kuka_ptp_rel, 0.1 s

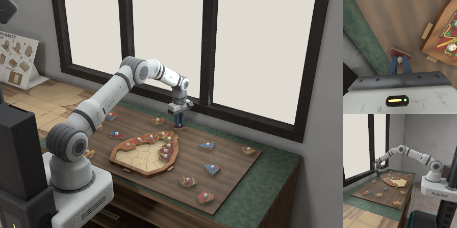R joints 2 65 60 0 55 105, 762 -30 779, 0 0 -100, -95 31 0, 13. Torso joints 476. Base. Camera -787 -958 1849, 74 46 -49, 53 -85 0

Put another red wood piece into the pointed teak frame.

PTP_REL {A1 0.00, A2 -0.43, A3 0.33, A4 0.00, A5 0.09, A6 0.00}
GRIP(6.3)
